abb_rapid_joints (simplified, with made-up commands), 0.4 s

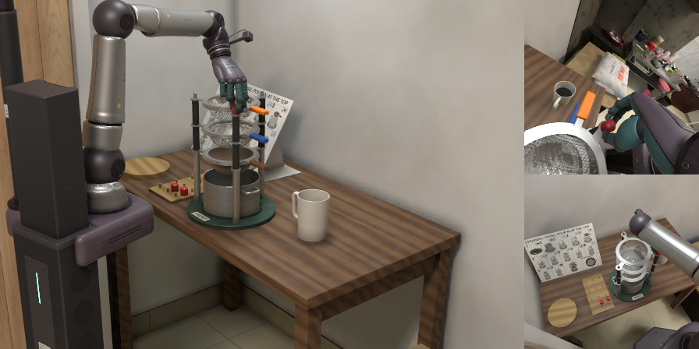R joints -4 12 -6 87 -33 96 114, 449 -115 364, 1 -1 -100, -41 -91 1, 18, tips 15 30 125, 23 63 125, 6 62 125, -9 41 61, -21 40 56. Torso joints 608. Base. Camera -1103 -1334 937, 75 55 -36, 59 -81 1
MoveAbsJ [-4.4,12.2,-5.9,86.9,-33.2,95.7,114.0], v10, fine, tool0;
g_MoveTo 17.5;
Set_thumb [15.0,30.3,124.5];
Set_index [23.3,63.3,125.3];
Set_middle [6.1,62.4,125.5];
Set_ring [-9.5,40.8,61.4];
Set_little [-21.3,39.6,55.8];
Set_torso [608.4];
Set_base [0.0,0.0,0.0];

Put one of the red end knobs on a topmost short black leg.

MoveAbsJ [-4.4,12.2,-5.9,87.0,-33.2,95.6,114.0], v10, fine, tool0;
g_MoveTo 30.6;
Set_thumb [14.8,22.9,124.5];
Set_index [23.2,70.1,125.3];
Set_middle [6.1,70.0,125.8];
Set_ring [-9.6,40.9,61.1];
Set_little [-21.0,40.0,55.6];
Set_base [0.1,0.1,0.0];
